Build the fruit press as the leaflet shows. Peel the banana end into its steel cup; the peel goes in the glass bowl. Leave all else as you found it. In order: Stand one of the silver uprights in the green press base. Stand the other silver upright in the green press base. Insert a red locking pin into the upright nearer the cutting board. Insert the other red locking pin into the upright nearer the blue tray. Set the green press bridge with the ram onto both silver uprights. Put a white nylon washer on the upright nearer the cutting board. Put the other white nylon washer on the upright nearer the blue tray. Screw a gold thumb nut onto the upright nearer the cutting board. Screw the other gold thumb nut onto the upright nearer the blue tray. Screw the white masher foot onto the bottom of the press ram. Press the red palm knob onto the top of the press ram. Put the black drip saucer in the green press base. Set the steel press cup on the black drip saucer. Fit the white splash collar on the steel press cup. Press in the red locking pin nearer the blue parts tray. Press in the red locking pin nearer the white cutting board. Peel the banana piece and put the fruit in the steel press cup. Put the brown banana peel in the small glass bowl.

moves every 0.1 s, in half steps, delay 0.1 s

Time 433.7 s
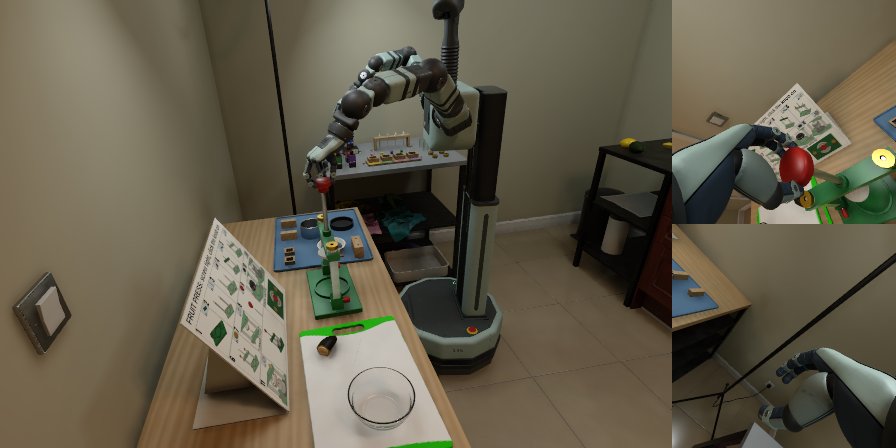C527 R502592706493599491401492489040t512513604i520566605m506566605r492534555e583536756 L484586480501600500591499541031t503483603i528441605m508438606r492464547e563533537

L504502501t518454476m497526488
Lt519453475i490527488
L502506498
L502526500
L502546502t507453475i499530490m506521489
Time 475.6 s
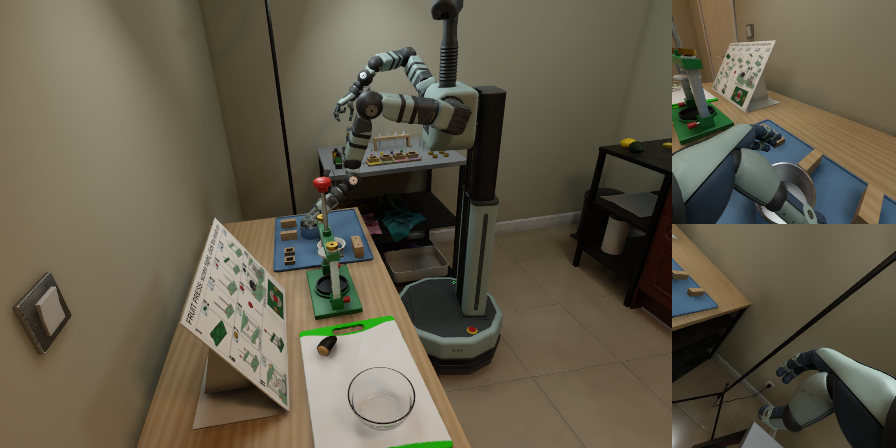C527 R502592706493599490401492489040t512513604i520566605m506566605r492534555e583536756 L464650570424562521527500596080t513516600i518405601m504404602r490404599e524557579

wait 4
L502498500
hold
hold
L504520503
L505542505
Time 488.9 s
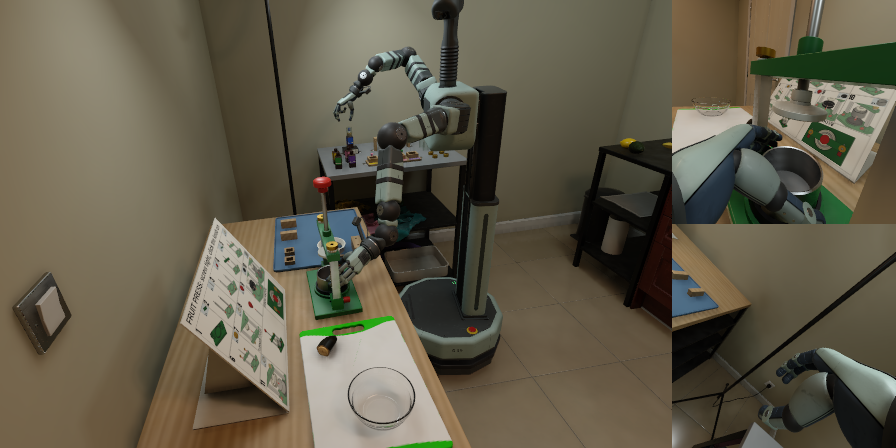C527 R502592706493599491401492489040t512513604i520566605m506566605r492534555e583536756 L487654482413550500509516598080t512514601i517407602m503406603r489406600e537575543

L539476498
L555476496
L574476493
L578476492
L570478492
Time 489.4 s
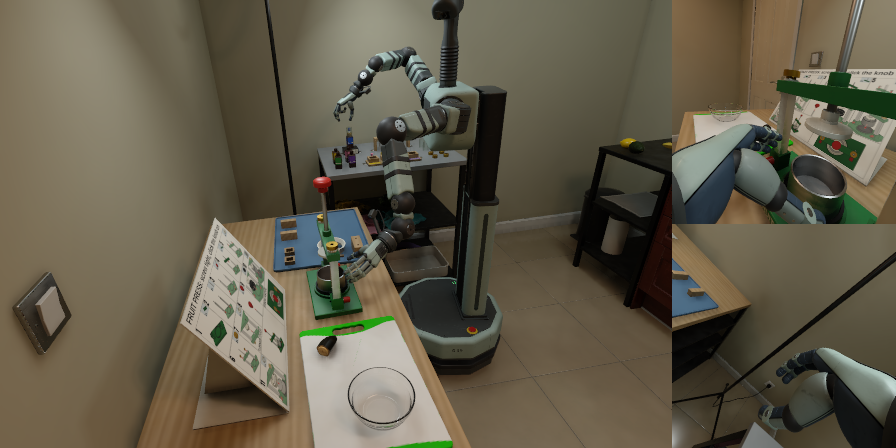C527 R502592706493599490401492489040t512513604i520566605m506566605r492534555e583536756 L504647480413550500509516598080t512514601i517407602m503406603r489406600e536572544

L545484495
hold
hold
hold
hold
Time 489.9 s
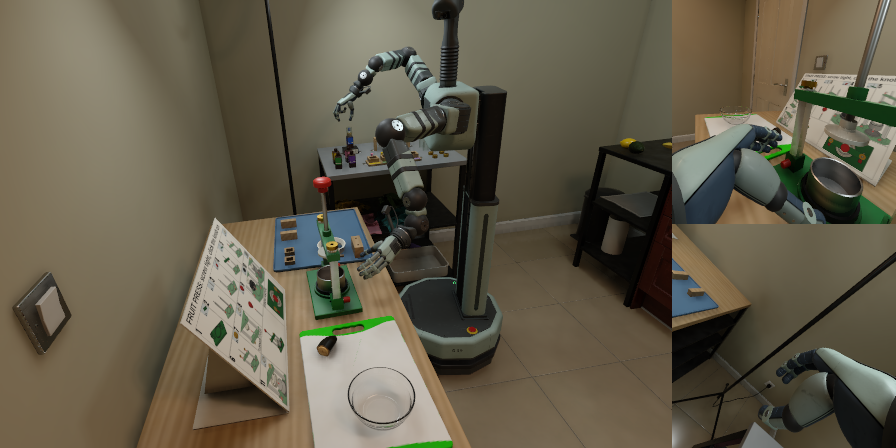C527 R502592706493599491401492489040t512513604i520566605m506566605r492534555e583536756 L508646479413550500509516598080t512514601i517407602m503406603r489406600e536573545

hold
hold
L504500501
hold
L502500500
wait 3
Lt500500501i501501501r500504501
Lt500498501i502502501m501502500r500526501
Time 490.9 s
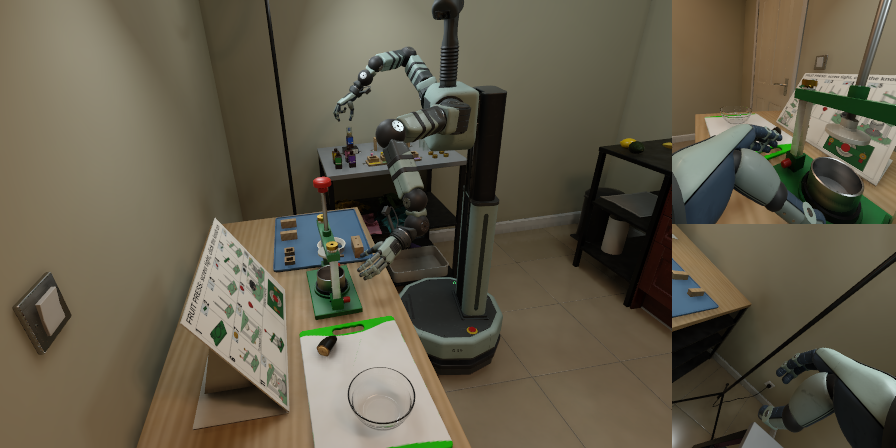C527 R502592706493599490401492489040t512513604i520566605m506566605r492534555e583536756 L508646479413550500509516598080t512515601i518407602m503406603r489407600e536573544

Lt500497502i502504502m502503501r501553483
Lt500496502m502504502r502553462
Li501502501r502532457
hold
hold
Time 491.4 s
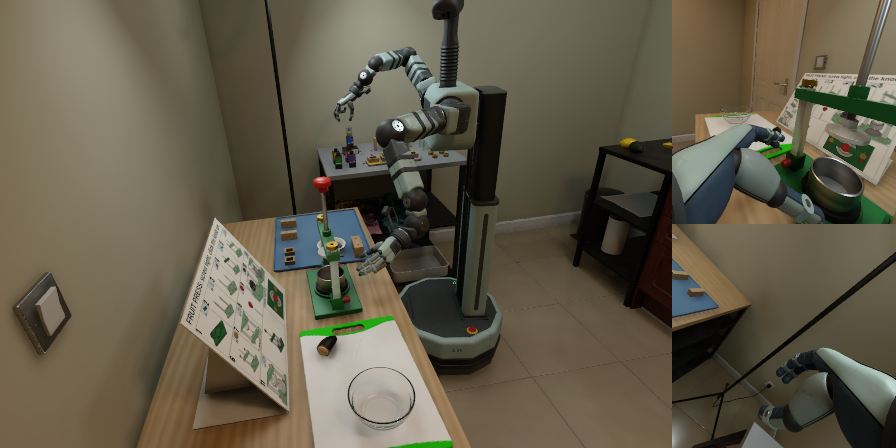C527 R502592706493599490401492489040t512513604i520566605m506566605r492534555e583536756 L508646479413550500509516598080t512510603i520411604m505410605r491466562e536573544

Lr500500496
hold
hold
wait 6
B498496507
B495489522
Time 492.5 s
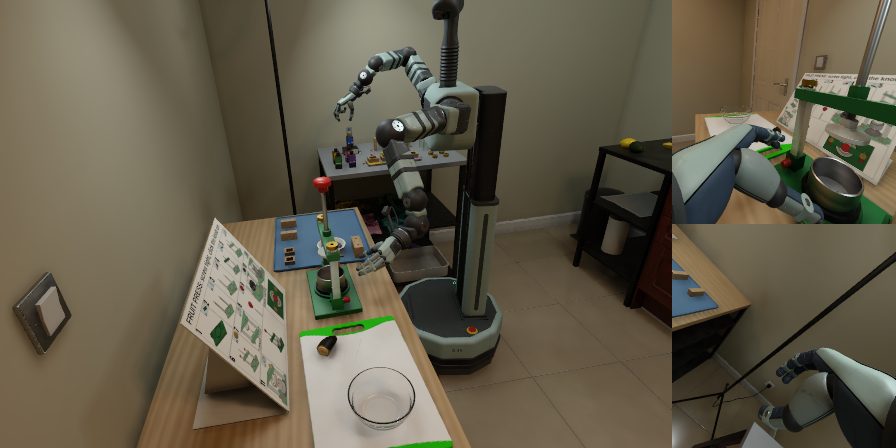C527 R502592706493599491401492489040t512513604i520566605m506566605r492534555e582536756 L508646479413550500509516598080t512510603i520411604m505411605r491466556e537573544

B492480541
B490473555
B488468563
B487467566
B488469563
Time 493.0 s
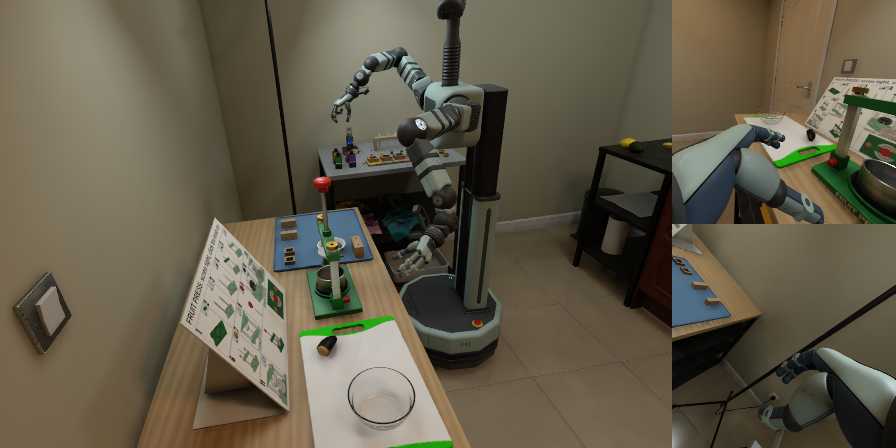C527 R497592698495599489404492472040t512513604i520566605m506566605r492534555e567536761 L543646476415550485492516598080t512510603i520411604m505411605r491466556e562573545

B490474553
B493481538
B496490520
hold
hold
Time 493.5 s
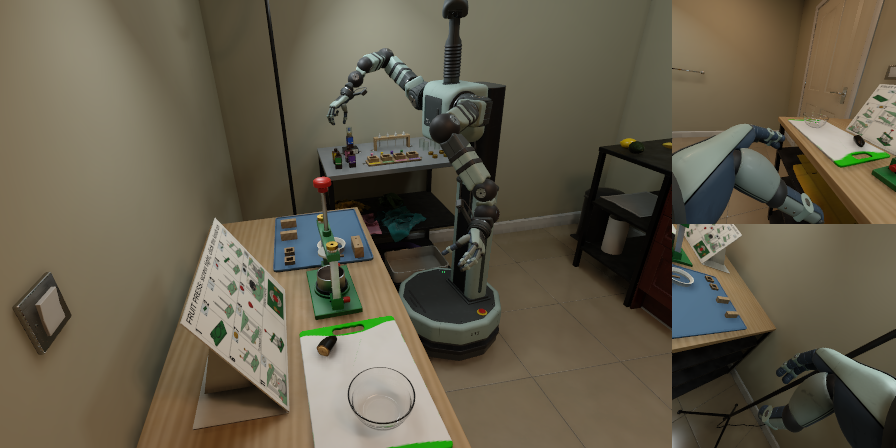C527 R495592691496599489409492459040t512513604i520566605m506566605r492534555e556536763 L571646477418550473478516596080t512510603i520411604m505411605r491466556e577573547

hold
hold
L503496505
hold
hold
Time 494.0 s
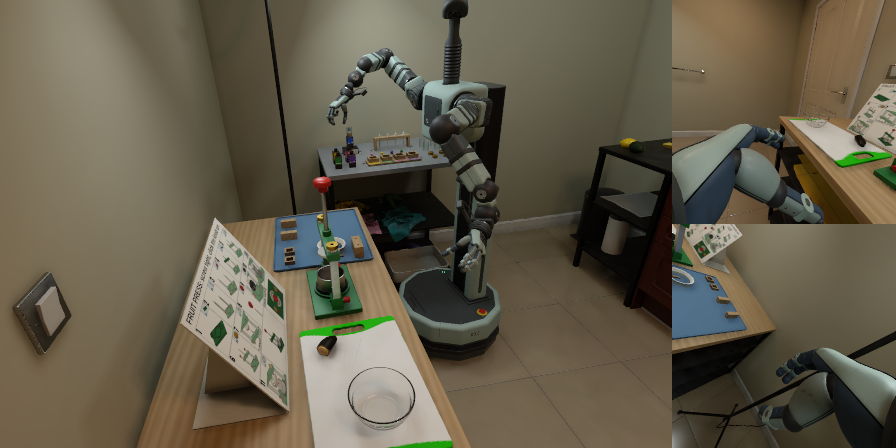C527 R495592690496599489409492459040t512513604i520566605m506566605r492534555e556536763 L571646477418550473478516596080t512510603i520411604m505411605r491466556e577573547

hold
hold
hold
hold
hold
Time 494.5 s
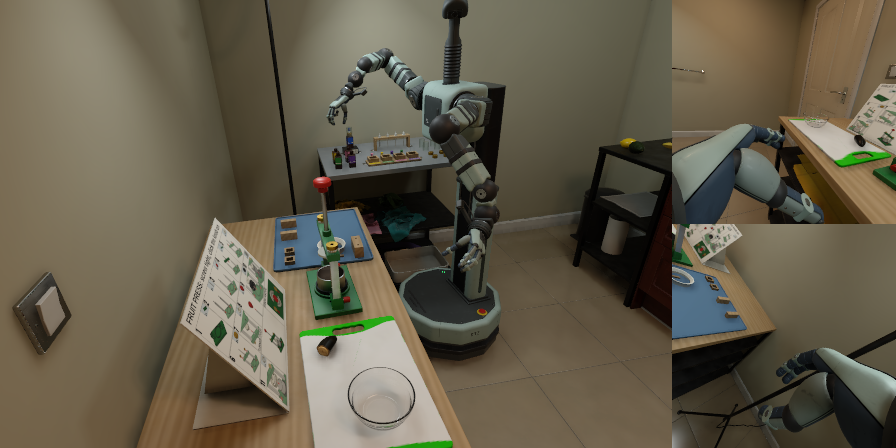C527 R495592690496599489409492459040t512513604i520566605m506566605r492534555e556536763 L571646477418550473478516596080t512510603i520411604m505411605r491466556e577573547

hold
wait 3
L478496525495504493500t500494501i500505501m500502500
L454496550490506484500t500491501i500509501m500505500
L433494569487510478500t500488501i500511501m500509500
L423494577486512476500t500489500i500510500m500510500
